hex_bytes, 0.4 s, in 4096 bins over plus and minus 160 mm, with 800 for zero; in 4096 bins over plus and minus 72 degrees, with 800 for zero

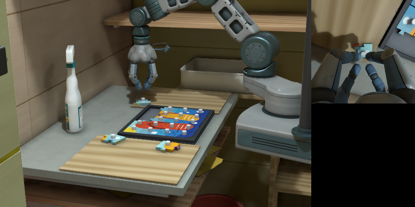R -57 529 1922, 0 100 0, -64 0 -77, 23, tips 0 -21 157, 21 0 157, 0 21 157, -21 0 157. Base. Camera 614, 0 30 95, 100 2 0

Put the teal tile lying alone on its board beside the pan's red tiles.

80080C8A97FB8067FCDB0800800800800800800800800800800800800800800800
